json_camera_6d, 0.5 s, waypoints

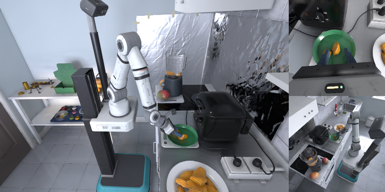R 200 214 877, 72 50 48, 22 49 -84, 49. Base. Camera 736, -5 -85 -52
{"arm": {"position": [0.200, 0.214, 0.877], "rotation": [0.659, -0.714, -0.237, 0.224, 0.488, -0.844], "gripper": 0.049}, "base": [0.000, 0.000, 0.000]}

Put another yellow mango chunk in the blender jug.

{"arm": {"position": [0.240, 0.221, 0.899], "rotation": [0.831, -0.555, 0.034, 0.341, 0.460, -0.820], "gripper": 0.045}, "base": [0.000, 0.000, 0.000]}
